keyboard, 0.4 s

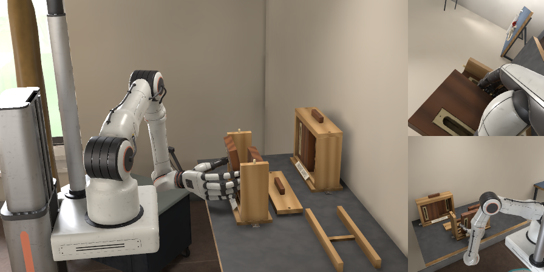R 82 753 1670, 97 -20 11, 10 -6 -99, 136, tips 30 -20 174, 30 139 177, 5 137 176, -19 135 174, -40 153 142. Base. Camera 880, -1 35 94, 100 3 0

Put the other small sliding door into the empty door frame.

> d3 f3 k1 j5 x15
